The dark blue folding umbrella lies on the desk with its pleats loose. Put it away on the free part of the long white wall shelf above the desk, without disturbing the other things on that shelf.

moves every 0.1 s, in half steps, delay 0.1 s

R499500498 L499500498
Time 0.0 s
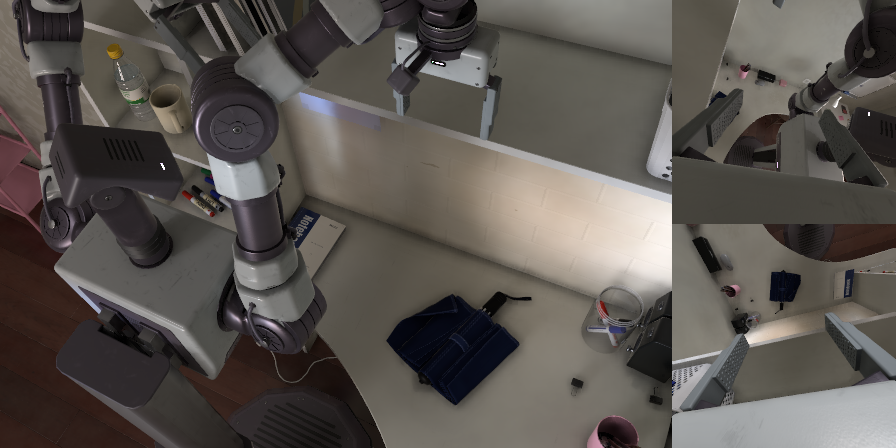C557 R517664392500600500411500545104e454637378 L443659426559551437445469423104e357669471

R502502492496492501500 L495498495
R506504483491480504500 L488496491
R511508472484466506500 L479490485
R515512464479456509500 L469486476
R518514461474448512500 L458482469
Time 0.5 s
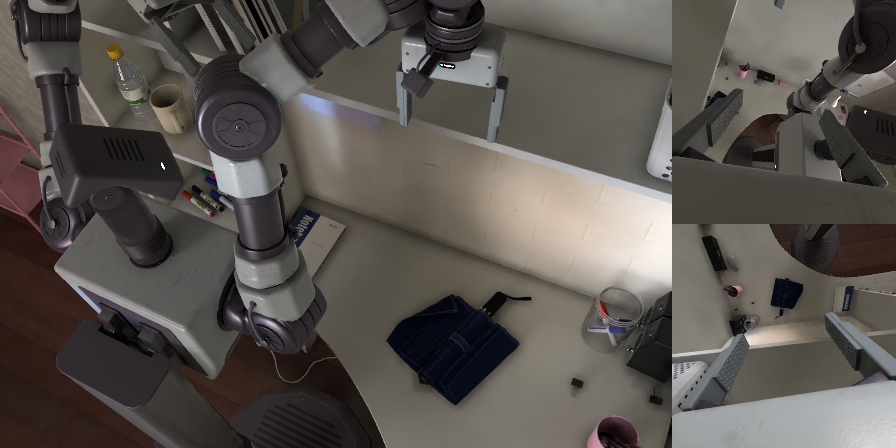C557 R519665388497599490404500527104e455637380 L440658424559551437445469423104e355669471

R520514460474444514500 L451480465
R522514460476442515500 L447478465
R522514460477440517500 L445478464
R523514462479440518500e513506513 L449478465
R525516463479440518500e511506513 L453480466
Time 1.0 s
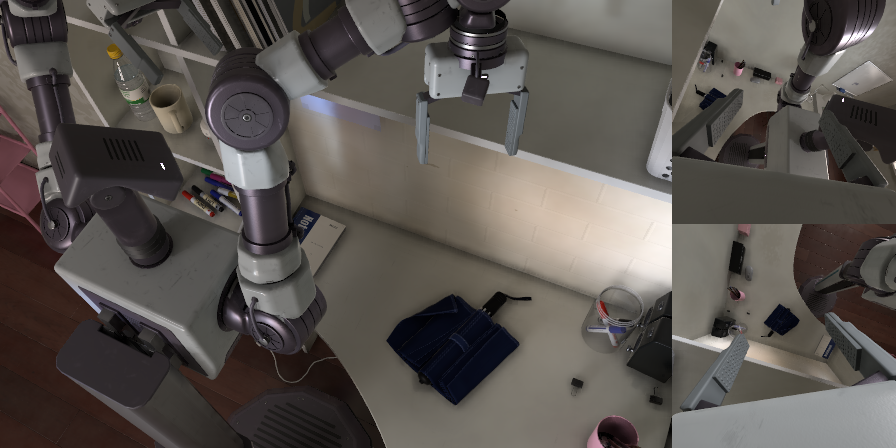C557 R524669379494595468403487480104e458639384 L428653417559551438445469423104e349668470

R527518465484440517500e507506514 L463484473
R528520468486438515500e504506517 L474488479
R530522470488438514500e501506515 L484492488
R531526475492438515463
R532532477495436513500
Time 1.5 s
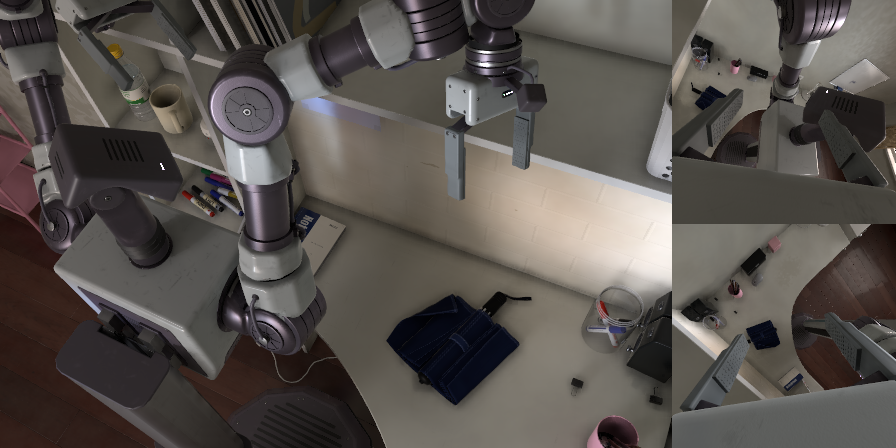C557 R532674372502590456427471438102e459640387 L423650413559551437445469423104e346668469

R532536479499436512500
R531542483503436511500
R528546488507436512500 L499500496
R524552494512436511500
R519558498514436510500
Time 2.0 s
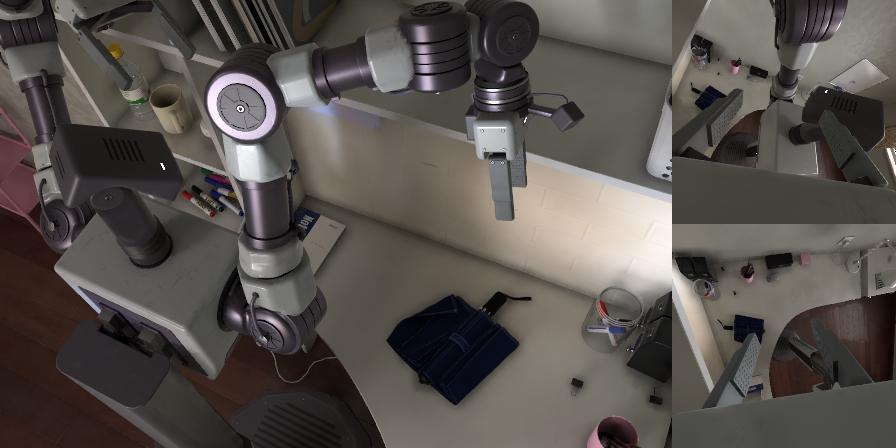C557 R539685369514592464473468409067e458640388 L423650413559551437445469423104e347668469

R514564503517438508500
R508570508519438507500
R503576515523438506500
R495582521526438504500
R485590527527440500500e505506514
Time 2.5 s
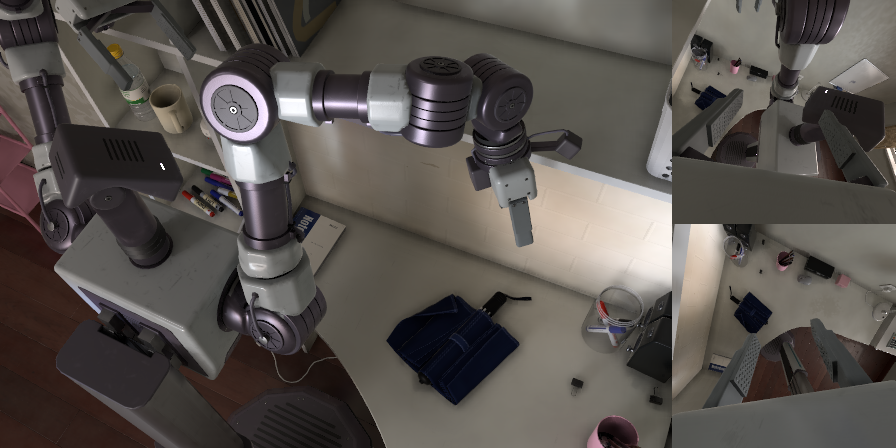C557 R541703373521597489525484404067e458640387 L423650413559551437445469423104e347668469

R477594534530442497500e513514530
R470594540531446493500e516512527
R467592543531452491500
R468580540527462490500e519504507
R470566532523472489500e525510514
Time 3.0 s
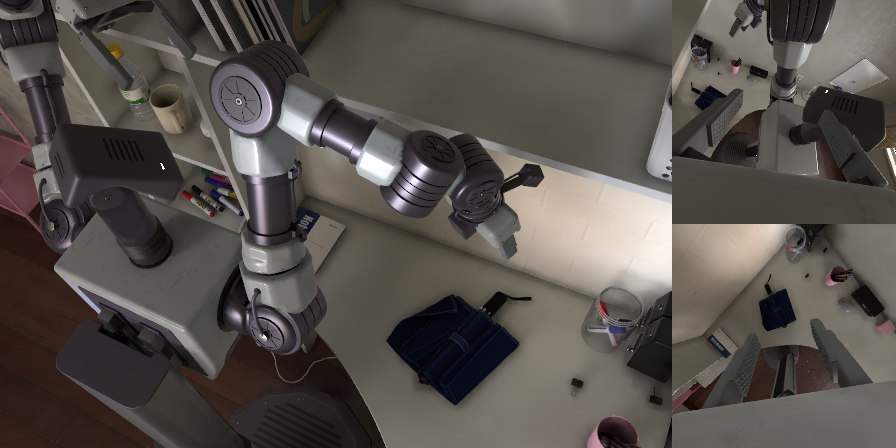C557 R535725382524595522562502421067e461642391 L423650413559551437445468423104e347668469

R479542520516482492500e521510513
R488520507
R496504501
hold
hold
hold
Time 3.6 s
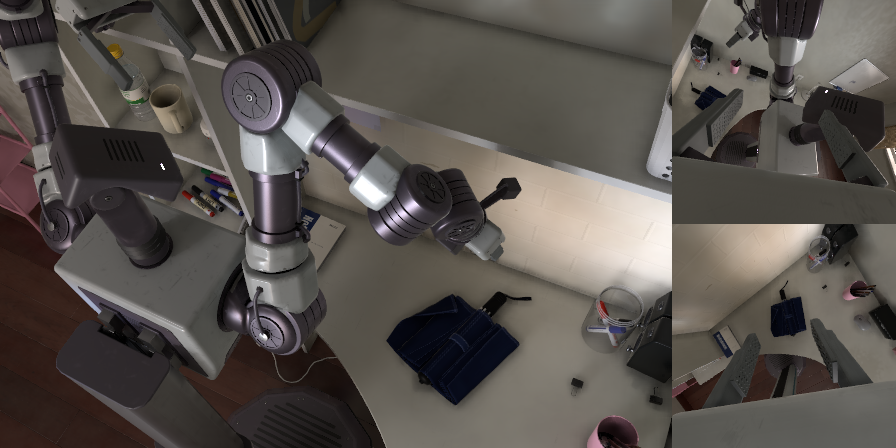C557 R532730385526592530568505427067e463643393 L423650413559551437445469423104e347668469

hold
R499500494 L498498493
hold
hold
R499498496
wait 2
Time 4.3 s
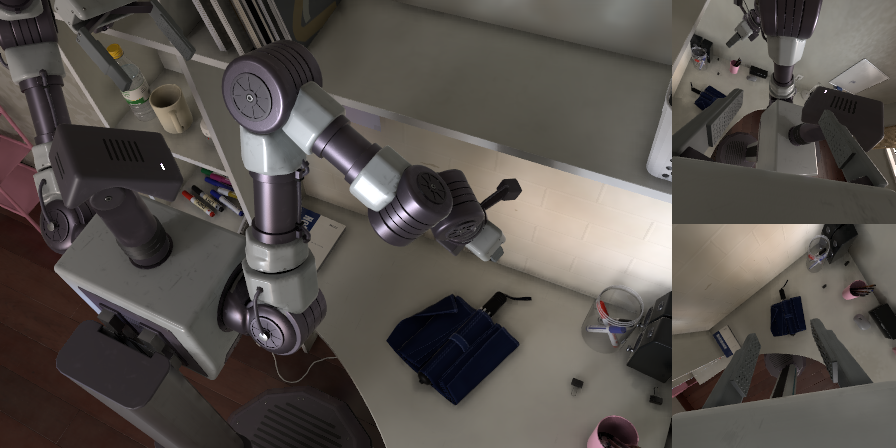C557 R532730385526592530568505427067e464643392 L423650412559551437445469423104e347667469

hold
R499502498 L499504496
R499508498e502510500 L499510496e501510502
R499518498e502520500 L499518496e500518500
R499524498e500528500 L499524498e500526498
R499530498e501534502 L499530498e500532498
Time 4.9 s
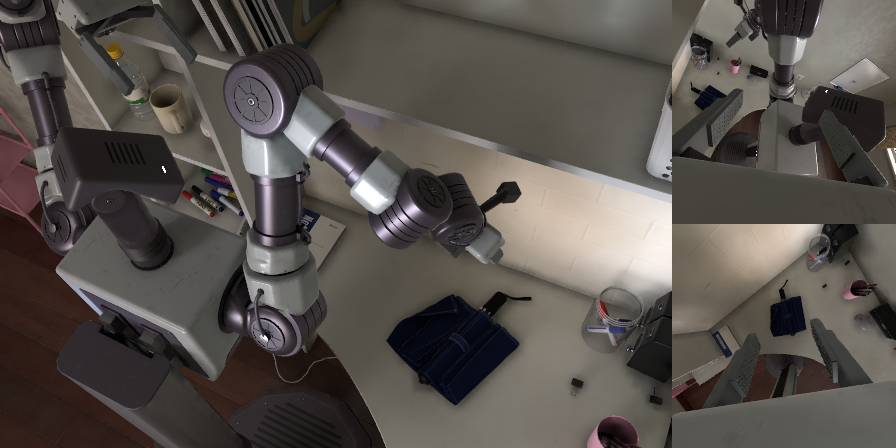C557 R532733385526592530568505427067e464646392 L423653412559551437445469423104e347671469

R499538498e501540502 L499538498e500540500
R499546498e503546503 L499546496e500546502
R499552498e505550503 L499552496e501552504
R499556498e509552506 L497558495e500558508
R499552498e505550503 L499552498e501554504
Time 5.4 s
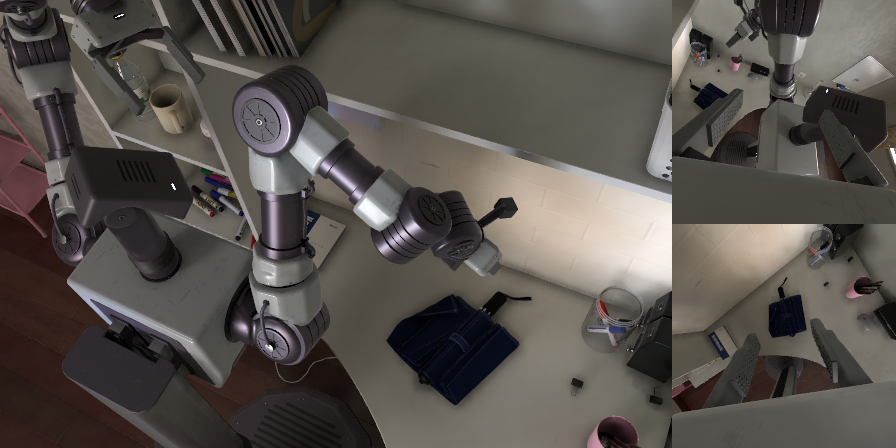C557 R532745385526592530568505427067e464656393 L423665412559551437445469423104e347682470

R499548498e503548503 L499548498e500550502
R499544498e502546500 L499544498e500546500
R499544498e501546502 L497544495e500546500
R499540498e501546502 L497542495e500544498
R499542498e501548502 L499544496e500544500
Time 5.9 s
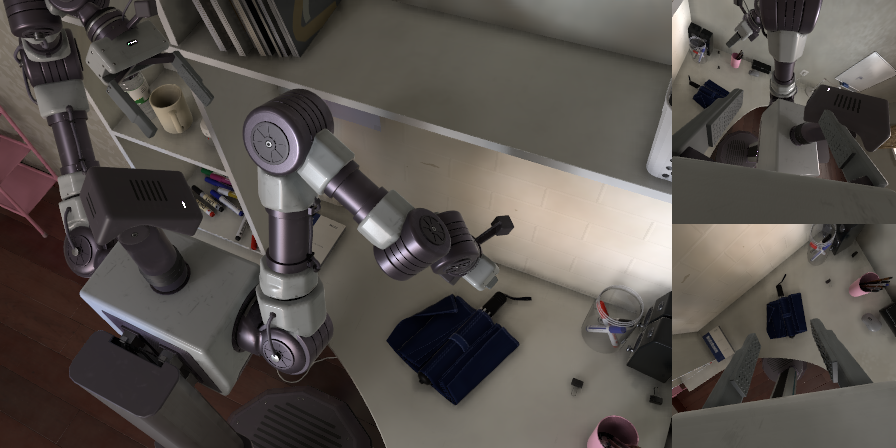C557 R532756385526592530568505427067e465667393 L422676412559551437445469423104e347693470

R499542498e501546502 L499542498e500544498
R499546498e504548501 L499546498e500548500
R499544498e502546500 L499544498e500546500
R499544498e502546500 L499544496e500546500
R499542498e502546500 L499542498e500544500
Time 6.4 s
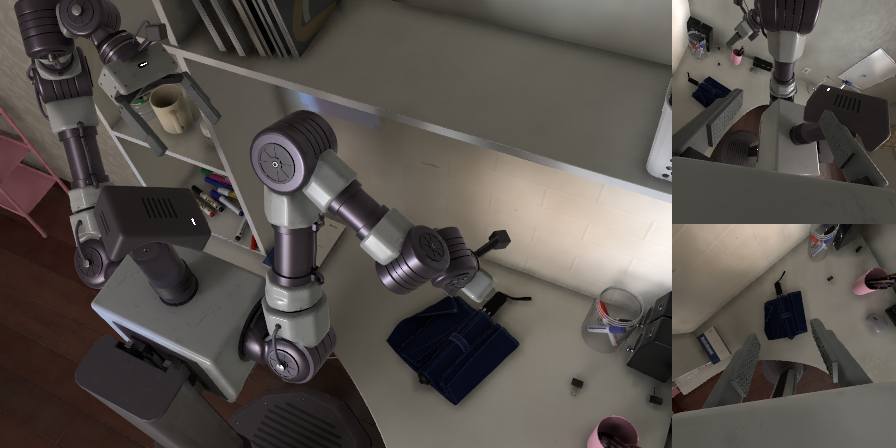C557 R532767385526592530568505427067e465678393 L422687412559551437445469423104e347704470

R499542498e501546502 L499544498e500544500
R499542498e503546503 L499544498e500546500
R499544498e503546503 L499544496e500544500
R500544498e504546501 L499544498e500544500
R499544498e502546500 L499544498e500546500
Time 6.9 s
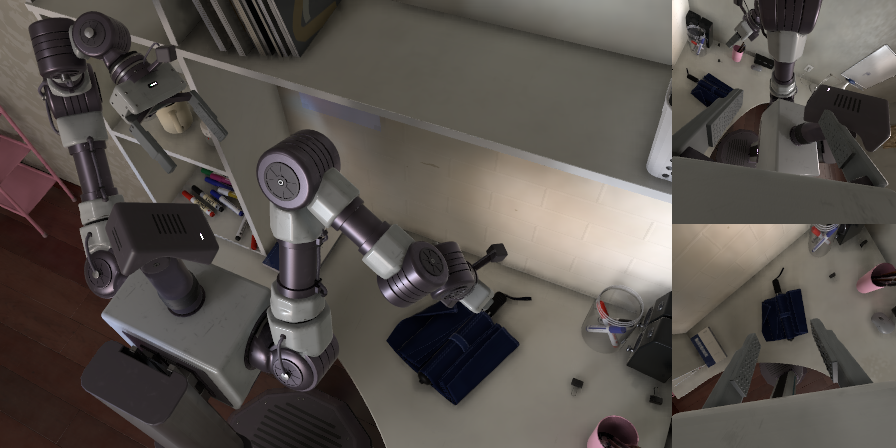C557 R532778385526592530568505427067e465688393 L422698412559551437445469423104e347714470

R499542498e502546500 L499544498e500546500
R499544498e501546502 L499544496e500546500
R499544498e503548503 L499544496e500546500
R499544498e503548503 L499544498e500546500
R499542498e502546500 L499544498e500544500
